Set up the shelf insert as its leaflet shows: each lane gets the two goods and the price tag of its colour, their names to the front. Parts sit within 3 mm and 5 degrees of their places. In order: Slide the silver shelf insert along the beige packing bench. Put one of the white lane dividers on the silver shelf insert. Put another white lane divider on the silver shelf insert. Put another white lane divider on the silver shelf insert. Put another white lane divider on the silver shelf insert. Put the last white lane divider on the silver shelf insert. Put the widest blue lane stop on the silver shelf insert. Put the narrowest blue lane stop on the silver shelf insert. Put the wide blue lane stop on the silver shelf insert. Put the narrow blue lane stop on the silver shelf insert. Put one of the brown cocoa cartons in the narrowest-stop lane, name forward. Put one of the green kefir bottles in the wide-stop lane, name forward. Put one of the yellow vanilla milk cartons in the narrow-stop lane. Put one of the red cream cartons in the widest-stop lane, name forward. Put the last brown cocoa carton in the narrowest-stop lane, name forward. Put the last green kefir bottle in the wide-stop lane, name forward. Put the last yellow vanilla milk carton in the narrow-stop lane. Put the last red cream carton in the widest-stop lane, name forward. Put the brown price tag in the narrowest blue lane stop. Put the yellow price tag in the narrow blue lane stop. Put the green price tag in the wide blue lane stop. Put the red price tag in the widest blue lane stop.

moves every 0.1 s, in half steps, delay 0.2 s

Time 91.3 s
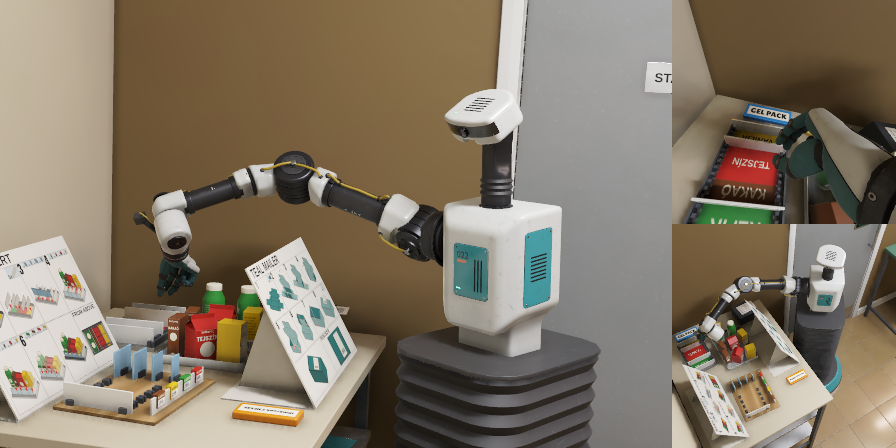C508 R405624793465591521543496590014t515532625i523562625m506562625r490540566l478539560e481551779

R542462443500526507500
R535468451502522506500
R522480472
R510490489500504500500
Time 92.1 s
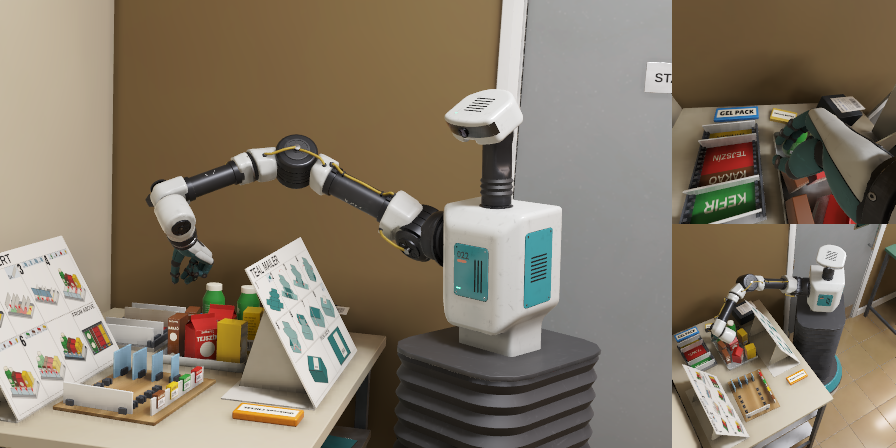C508 R416614776465588531566499576014t515532625i523562625m506562625r490540566l478539560e482542771

B503502505
B511506518
B522513535
B531518548
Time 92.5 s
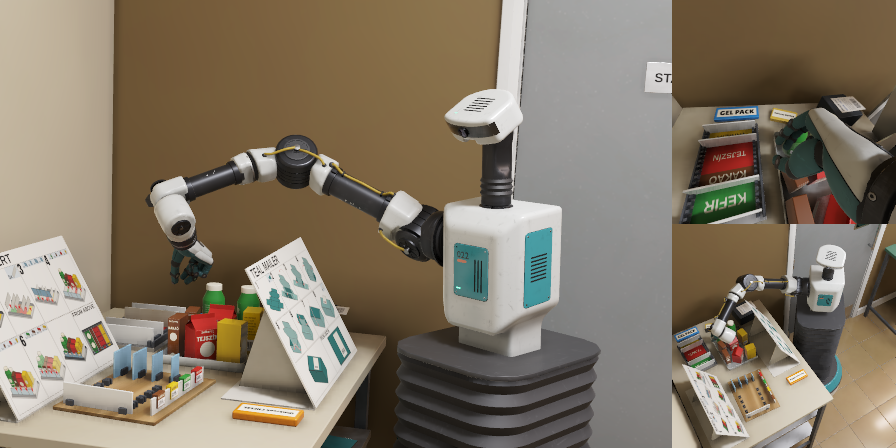C508 R416614776465589531565499576014t515532625i523562625m506562625r490540566l478539560e481542770

B534520554
B531519550
B524514538
B512507519
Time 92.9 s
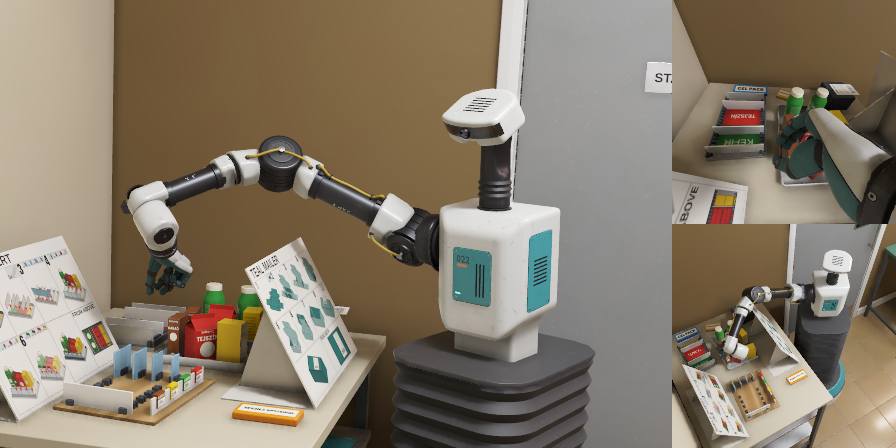C508 R406614738462588527555499584014t515532625i523562625m506562625r490540566l478539560e472542742

B506503511
B511504519
B523507535
B532510547
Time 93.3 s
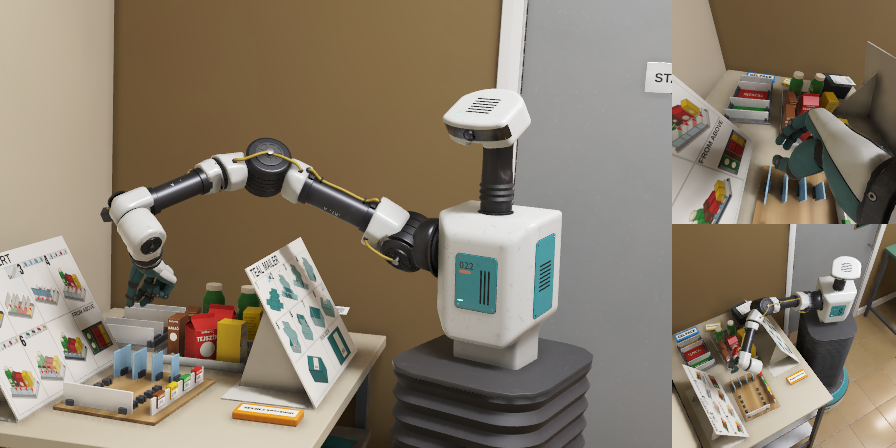C508 R403614717460588523548499588014t515532625i523562625m506561625r490540566l478539560e468542727

B536512551
B534512549
B526509538
B515505522
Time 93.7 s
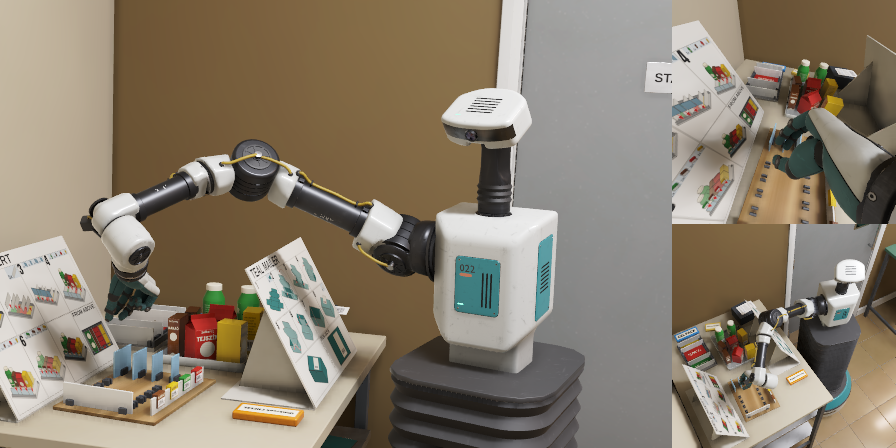C508 R398614680457588518536498593014t515532625i523562625m506561625r490540566l478539560e462542696

hold
hold
hold
hold
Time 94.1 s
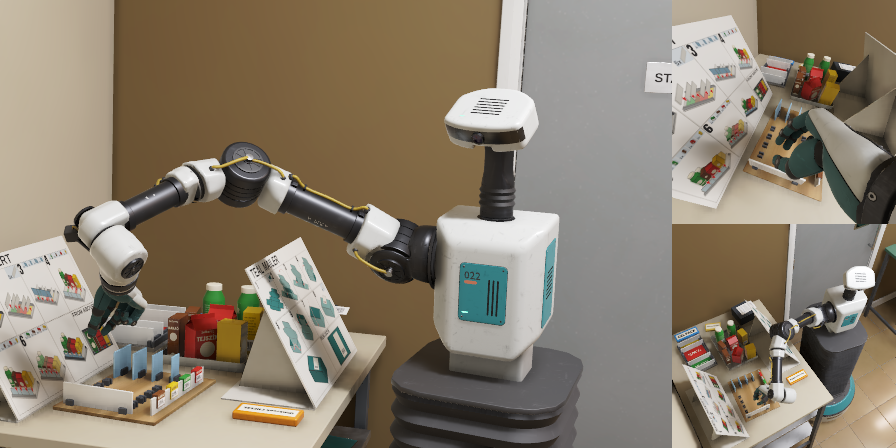C508 R398614658456588515529499596014t515532625i523562625m506561625r490540566l478539560e460542682

hold
hold
hold
hold
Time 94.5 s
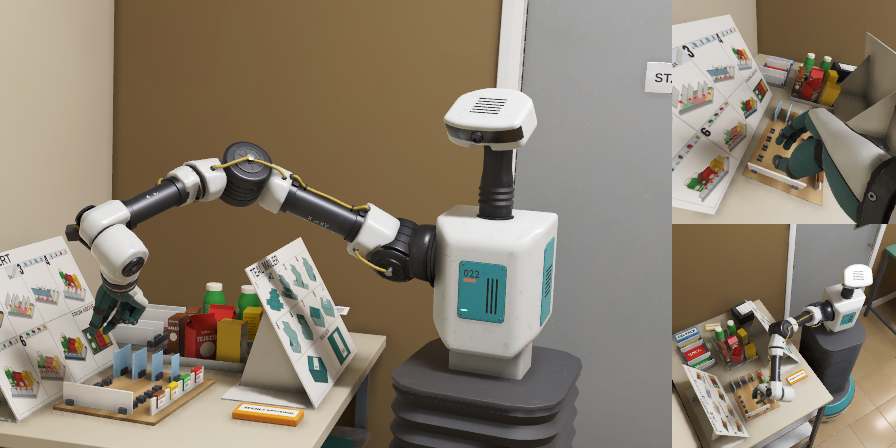C508 R398614660456588515529499596014t515532625i523562625m506561625r490540566l478539560e460542681

hold
hold
R503522498
R505548497
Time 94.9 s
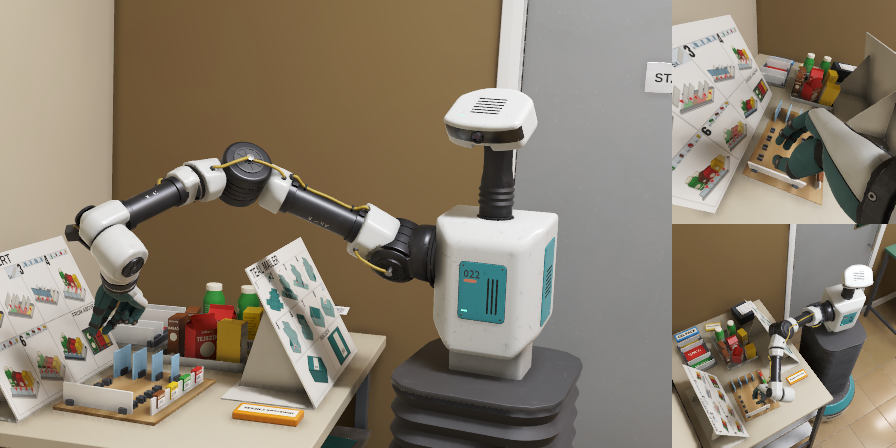C508 R398614660456589515529499596014t515532625i523562625m506561625r490540566l478539560e460542681

R507566496
R507568496498500501500
R506562498
R507548500498498501500
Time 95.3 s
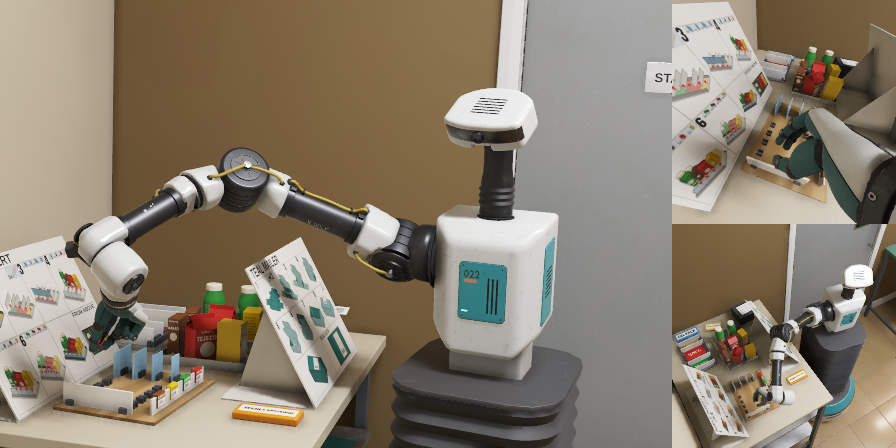C508 R398623659456588515529499596014t515532625i523562625m506561625r490540566l478539560e459545678

R506526501498498501500
hold
hold
hold
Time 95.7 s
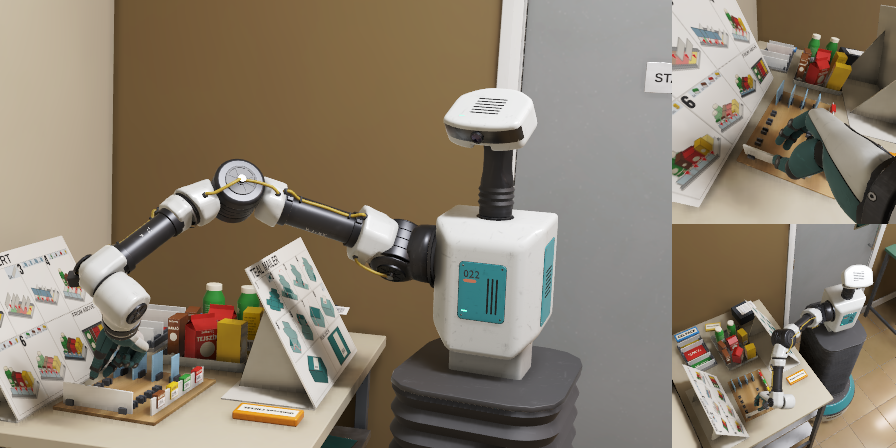C508 R399634658455588514529499596014t515532625i523562625m506561625r490540566l478539560e458549674

R503496501
R503500501
R501518502
R501536502
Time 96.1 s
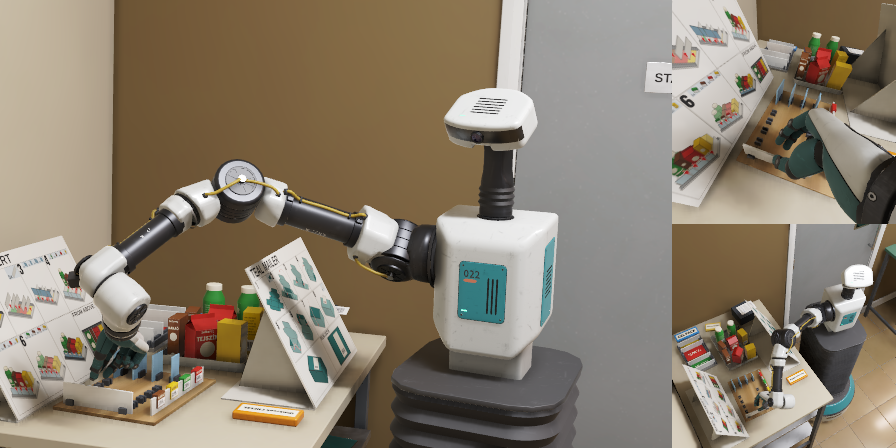C508 R399634658455588514529500596014t515532625i523562625m506561625r490540566l478539560e458549674

R501540502
R503532501
R504516500
R504502502
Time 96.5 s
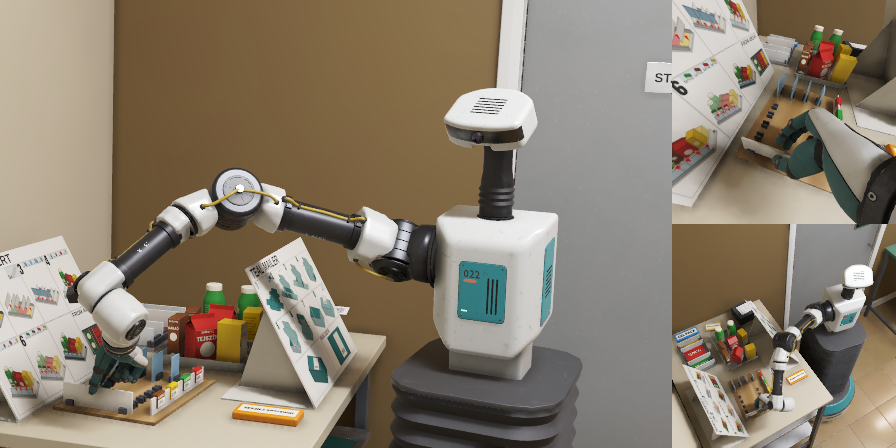C508 R398642658455588514529500596014t515532625i523562625m506561625r490540566l478539560e458553671

hold
hold
R503496501t500506500i500496500m500496500
hold
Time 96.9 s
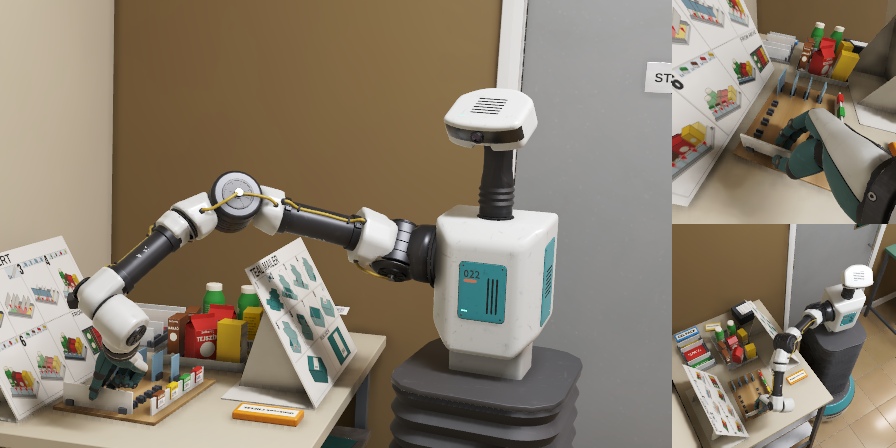C508 R399643659455588514529500596014t515532625i523562625m506561625r490540566l478539560e457554670

Rt500506500i500496500m500495500
Rt500505500i500496500m500495500
Rt500505500i500496500m500495500
Rt500501499i500496500m501500500
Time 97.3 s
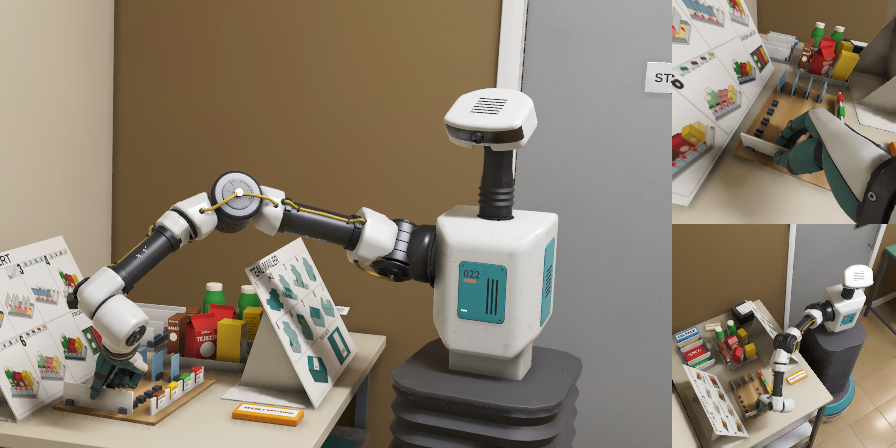C508 R398643658455588514529500596004t515538625i523557625m506557625r490540566l478539560e457554670

Rt500504499i500499500m500499499
Rt501512496i499497499m500495498r500500499l500500499
Rt502520493i498494497m499491496r500500497l501500497
Rt502523490i498490495m499489494
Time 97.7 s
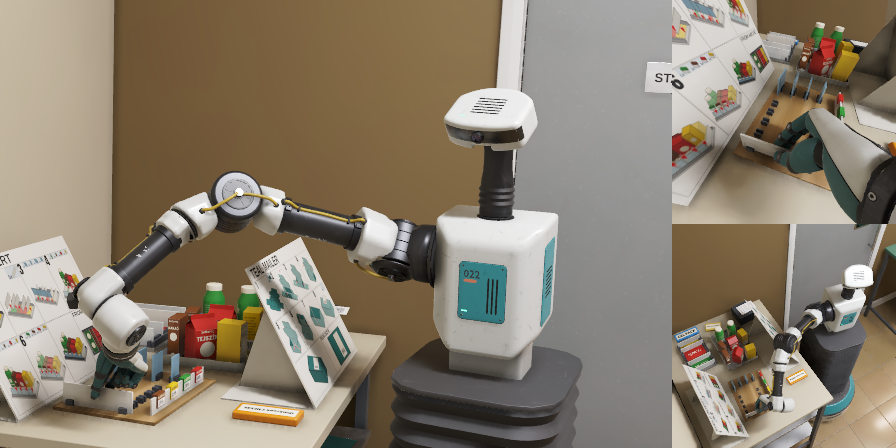C508 R398643658455588514529500596001t515539625i524555626m507556625r490540566l478539560e457554670

Rr500500497l501501497
Ri498489496r500500497l501501497
Rt502521491r500500497
Rr500500497l500500498
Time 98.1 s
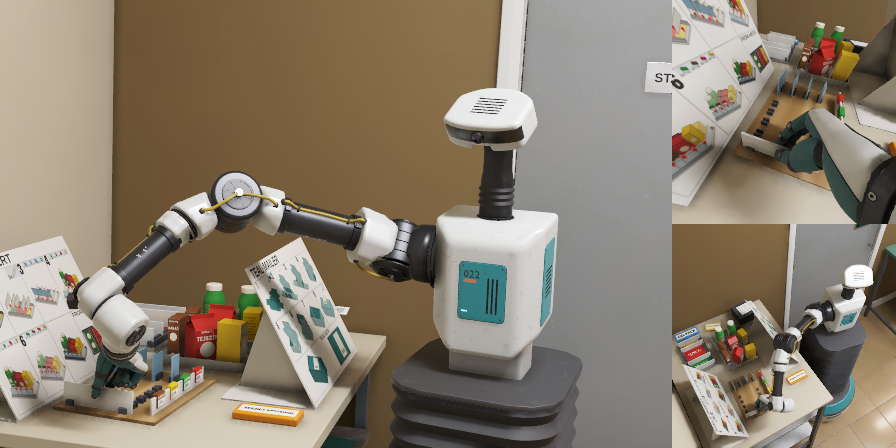C508 R398643658455588514529500596000t516542624i524555625m507555625r490540562l479540556e457554670

hold
R503492501r500501497l500500498
R503472501
R501448502
R498422504502498499500m499489495r499501499l500501499
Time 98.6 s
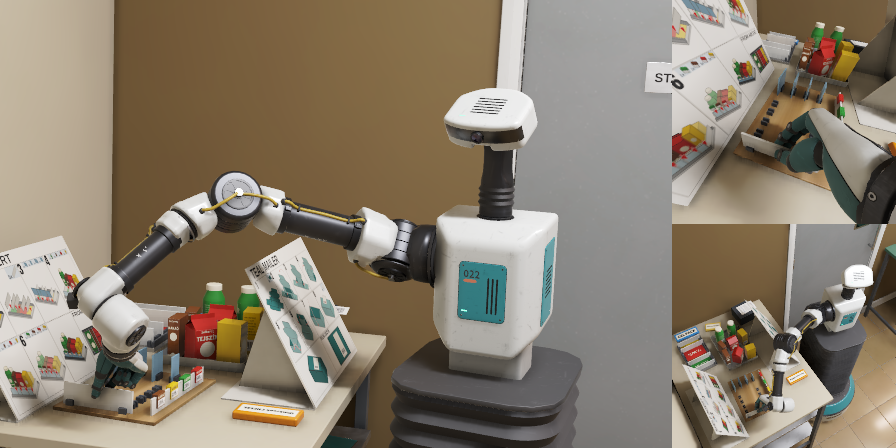C508 R398643658455588514529500596000t516541624i523555625m507555625r491540559l479540553e457554670

R493406507504496500500
R488396508503494501500
R487398509500494500500r500501499l500501499
R487408509496496500500
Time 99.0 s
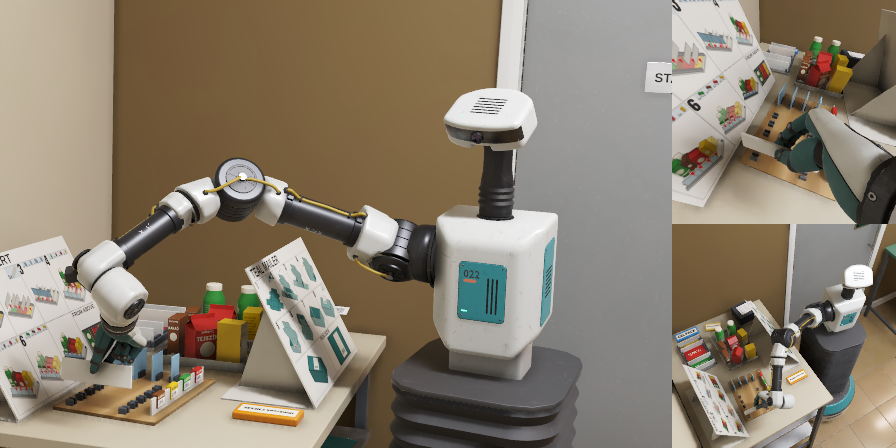C508 R397629659455588514527499596000t516541624i523555625m507555625r490542557l479541552e458548676

R490424506496496500500
R496454505
R501480502
hold
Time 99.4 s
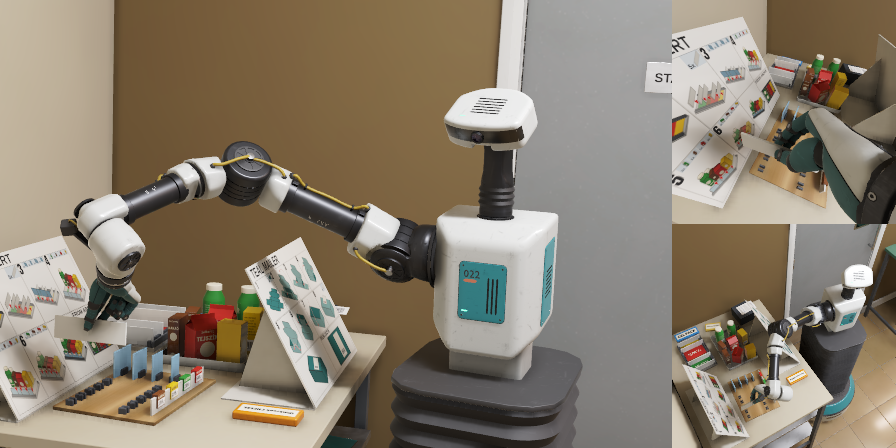C508 R394610660455589510523501597000t516541624i523555625m507555625r490542556l478542551e460541683

hold
R504498502498500501500
hold
B498499495
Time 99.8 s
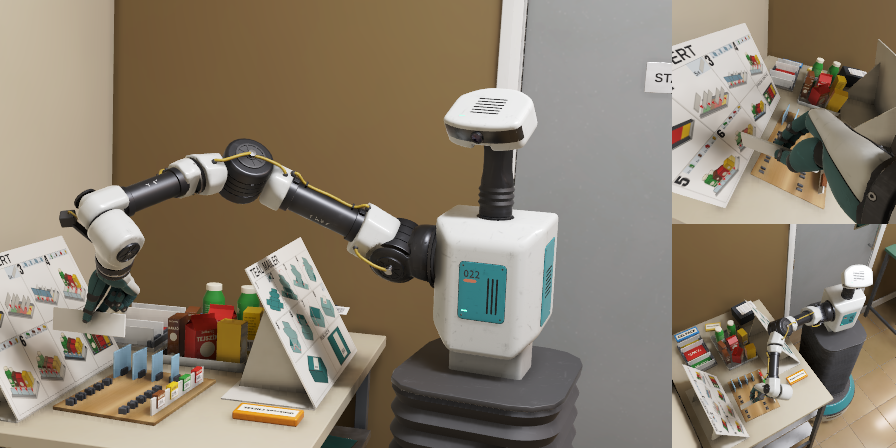C508 R394608660455589510523500597000t516541624i523555625m507555625r490542556l478542551e461541684

B491497481
B482495464
B475494451
B473494447
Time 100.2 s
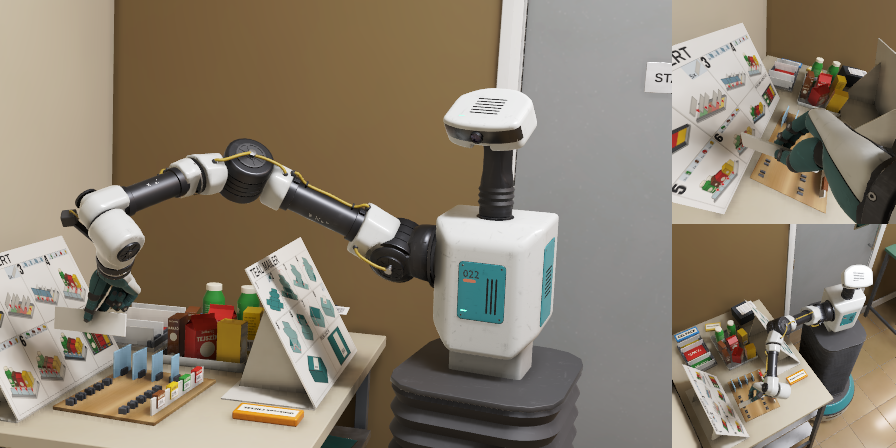C508 R393609665455589511525501597000t516541624i523555625m507555625r490542556l478542551e461541689

B476494453
B484496468
B493498485
B495497485
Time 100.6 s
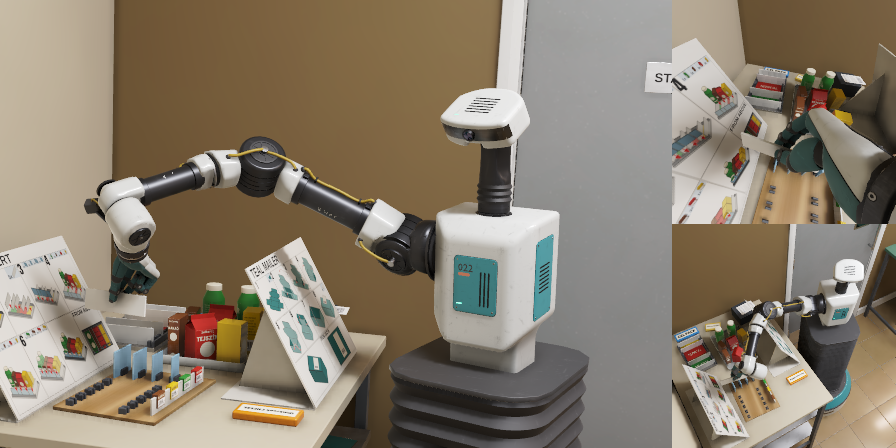C508 R396608706457589516539502592000t516541624i523555625m507555625r490542556l478542551e466541718

B488494471
B480490455
B476488447
B476488449
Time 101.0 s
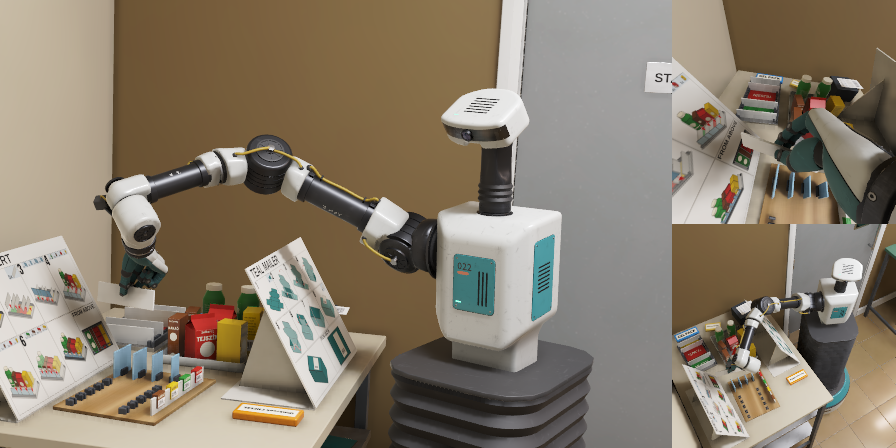C508 R398608719458588521545500589000t516541624i523555625m507555625r490542556l478542551e469541728

B481491461
B490496479
hold
hold
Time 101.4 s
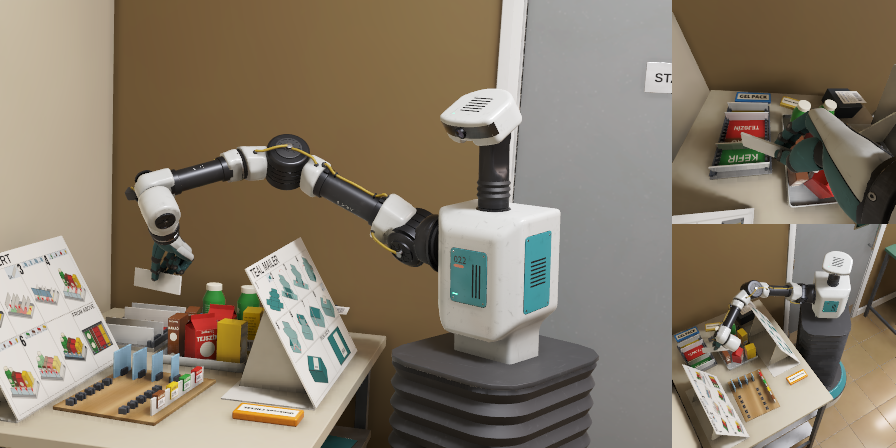C508 R407609760461589525558502582000t516541624i523555625m507555625r490542556l478542551e478541756

hold
hold
hold
hold
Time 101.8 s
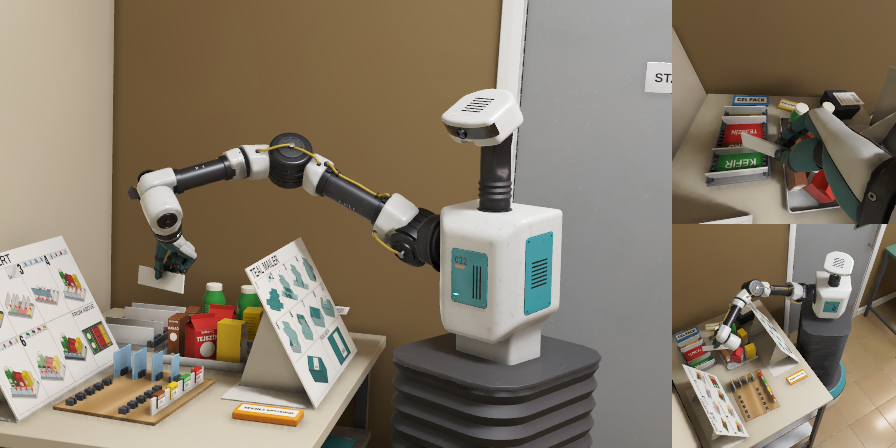C508 R407608759462589526558501581000t516541624i523555625m507555625r490542556l478542551e479541757

hold
hold
hold
hold
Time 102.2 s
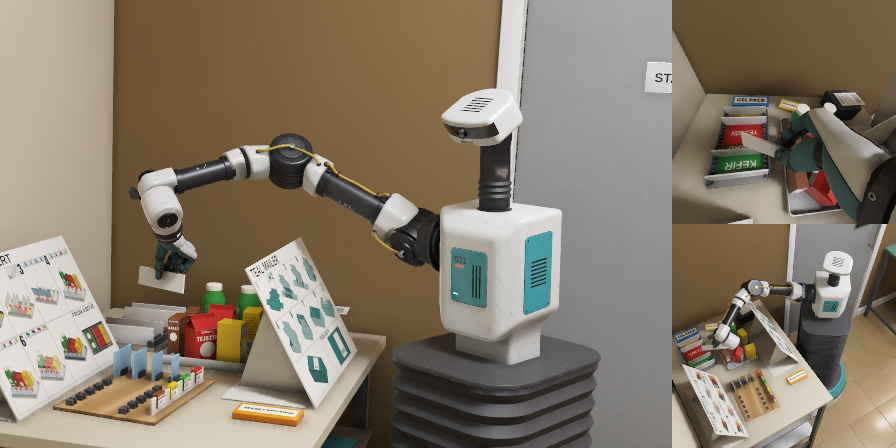C508 R408608761462589526558501581000t516541624i523555625m507555625r490542556l478542551e479541757

R491512523502492499500
R478530547505484497500
R470546564506478498500
R464550570506476498500
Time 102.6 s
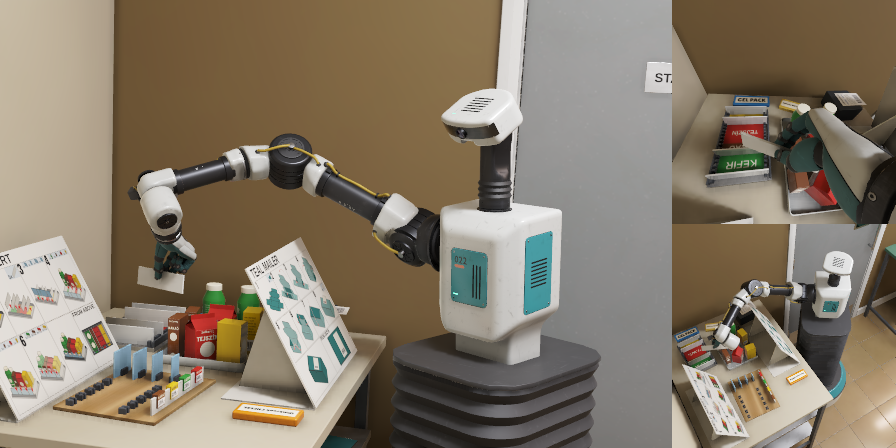C508 R407609761461589526557501582000t516541624i523555625m507555625r490542556l478542551e478541758

R464552573504474500500
R465554572504474500500
R471554566503474501500
R474550557503474501500t503520492m498488494r500501500
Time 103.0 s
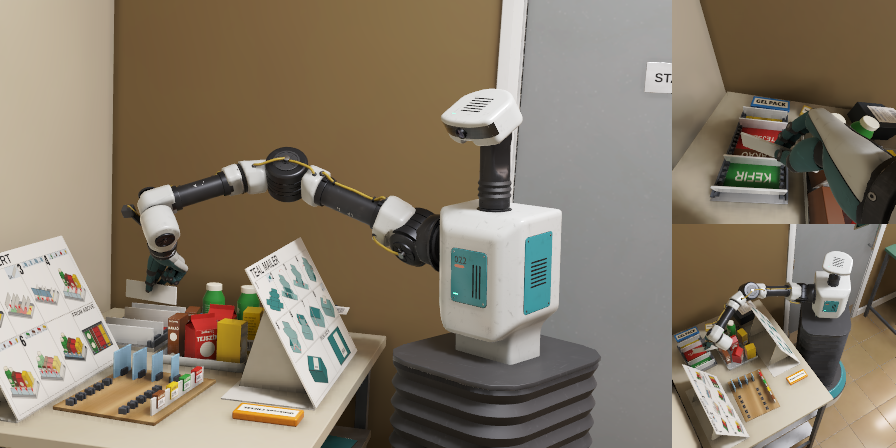C508 R398621776459588522542497591000t516541624i523555625m507555625r490542556l478542551e477550763

R482546542501478502500
R489540531500482500500
R496522517m500490495
hold
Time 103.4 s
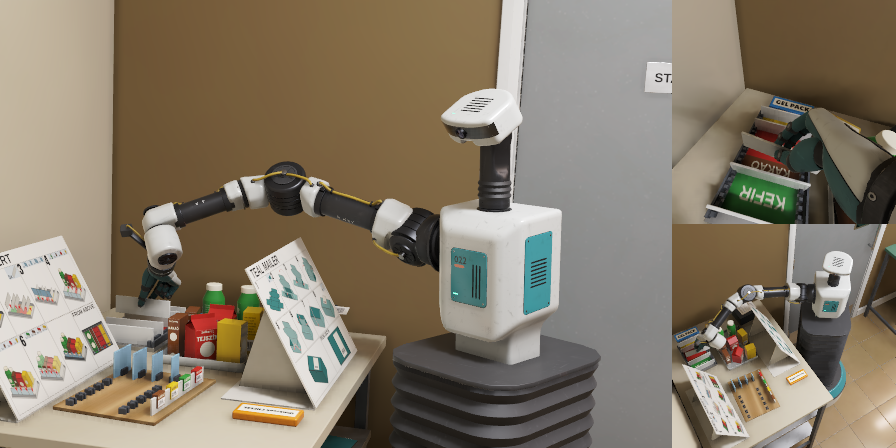C508 R392632788456588516525495597000t516541625i523555625m506554625r490543556l478542551e477558768

R505494497499500503500
hold
hold
R506498501502496499500
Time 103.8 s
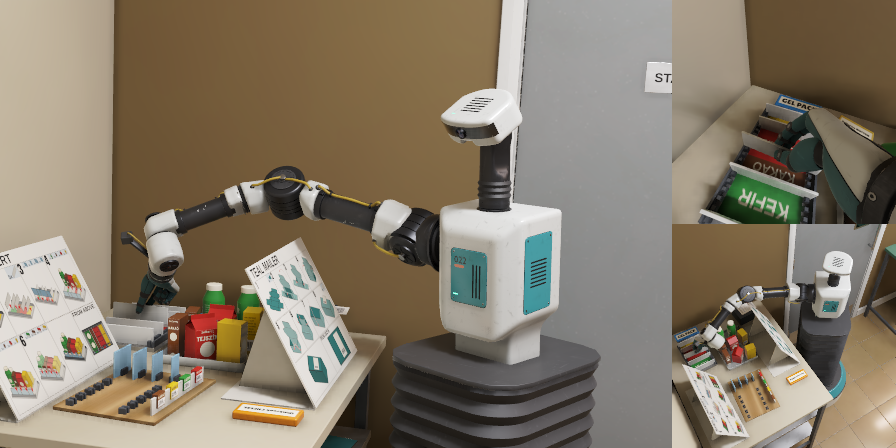C508 R390636789455588514521495598000t516541625i523555625m507554625r490543556l478542551e478560769

R506498501504492500500
R506498498504490500500
R506500498504490500500
R507506500
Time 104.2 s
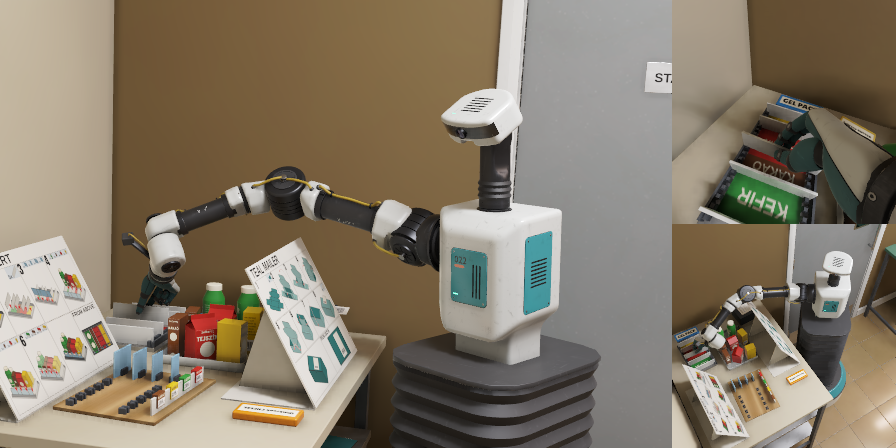C508 R391636789455588514518494598000t516541625i523555625m507554625r490543556l478542551e478560770

R506512501t501521491
R504516500
R503516498
R504516500
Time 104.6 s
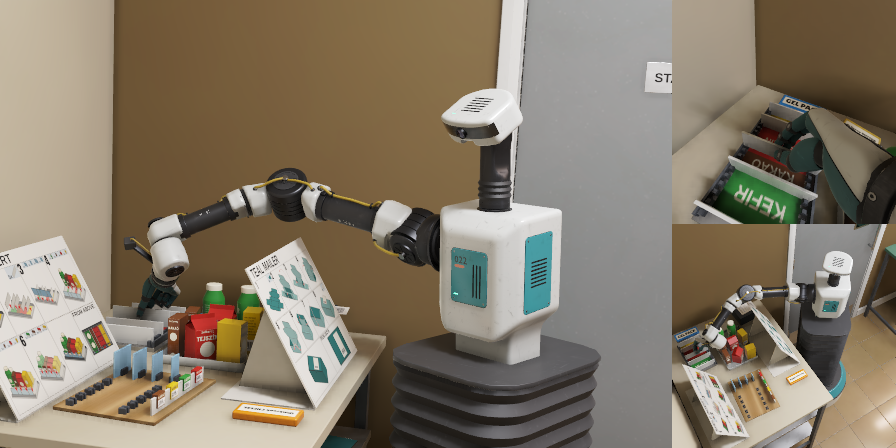C508 R391639789454588513514492599000t516541625i523555625m507554625r490543556l478542551e478561771

R507514500
R509508499
hold
hold
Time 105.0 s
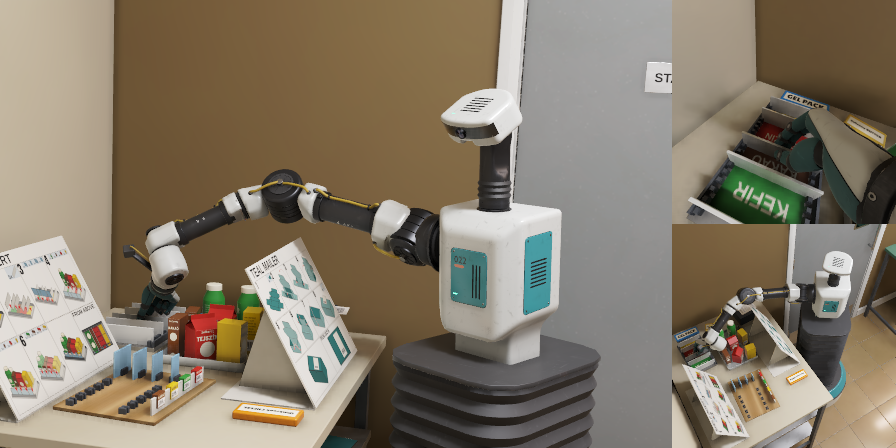C508 R391643789454588514514492599000t516541625i523555625m507554625r490543556l478542551e477562768

Rt501516494i499492497m499492496
Rt500505498i500497499m500497499
Rt500499500i500501500m500501500
Rt500497500i500503500m500503500
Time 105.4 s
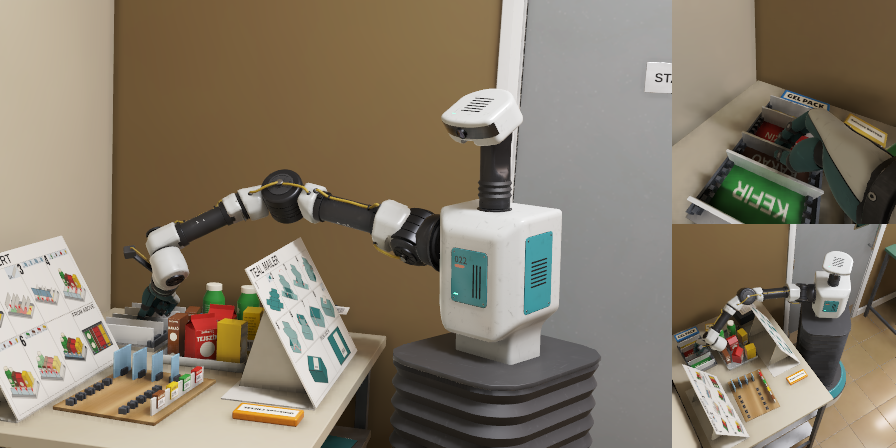C508 R391643789454588514514492599000t516541625i524555625m507554625r490543556l478542551e476562768

Rt500496500i500505500m500505500
Rt499492500i500508500m500507500r500498503l500498504
Rt499494500i500504500m500505500r500499503l500499503
R504494500i500501500m499502500r500498506l501498506
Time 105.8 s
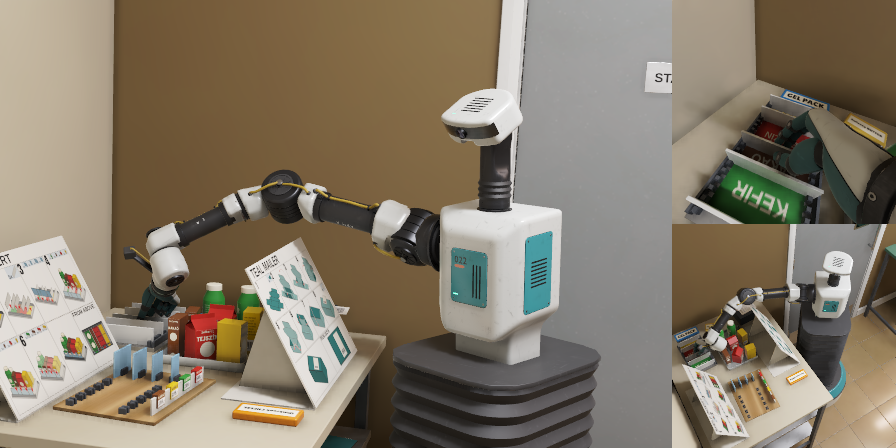C508 R391643789454588513514492599010t516535625i524561625m507559625r490543557l478541552e476562768

R504490500
R504468500i500499500r500500502l500500503
R502446496502496499500r500500502l500500502
R500444478505486492500r500500502l500500502
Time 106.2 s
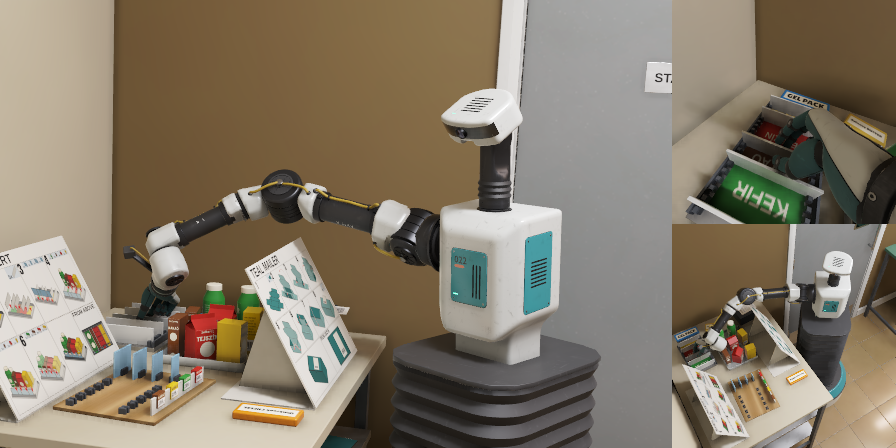C508 R391642789454588513514492599015t515532625i524562625m506562625r490541562l479539557e476562768

R499456458507476486500
R497466440508470483500t500501500r500500502
R497476433506466484500
R500484429506466484500r500499501
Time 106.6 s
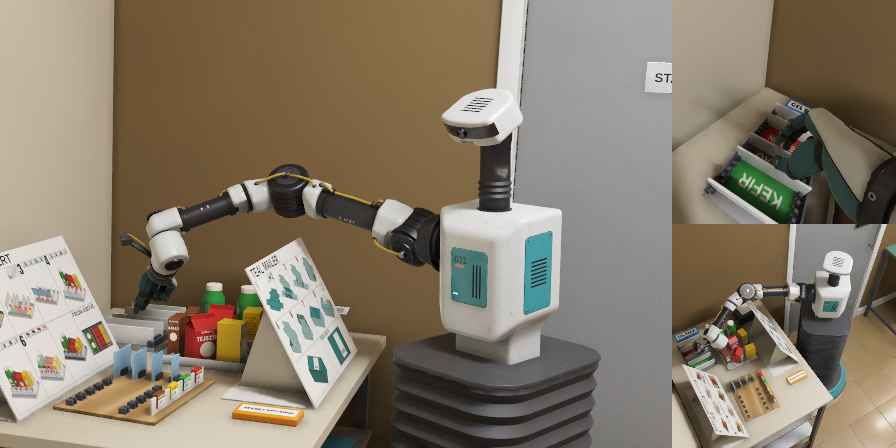C508 R390633783459591511501488599015t515532625i524562625m506562625r490541564l478539559e479559771

R504488429506466484500
R505488426505464482500
R505488426505464482500
R506490425506466484500
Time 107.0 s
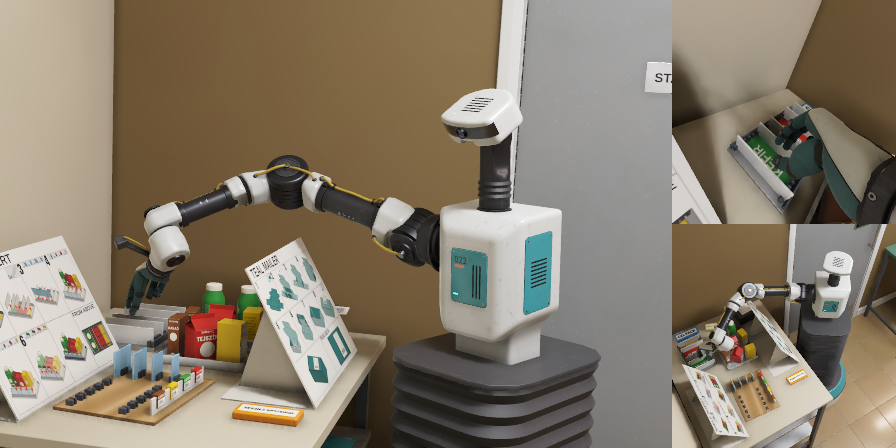C508 R390630766470595506471484595014t515533625i524562625m506562625r490540566l478539559e478552766

R508490426505466485500
R508490426505464485500
R508488426505464485500
R509490425505464485500
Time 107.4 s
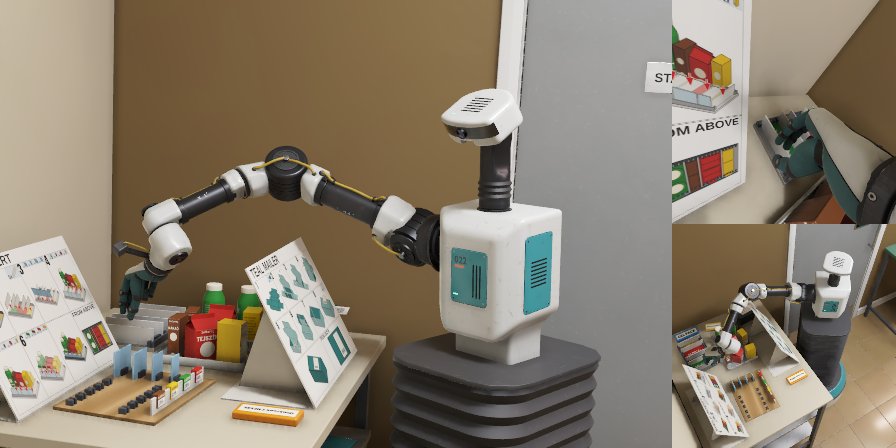C508 R391629752478598504450485585014t515533625i524562625m506562625r490540566l478539559e477548761

R509490425506464487500
R512490426506464487500
R512490426505464485500
R512492426505466485500
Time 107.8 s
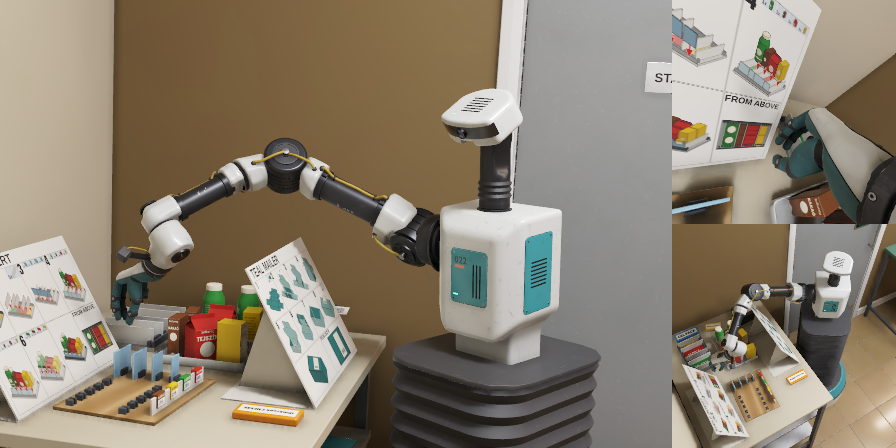C508 R393628736488599505428488568014t515533625i524562625m506562625r490540566l478539559e476543754

R513494428506466487500
R512498430504466488500
R512502438504466488500
R510508453504470491500
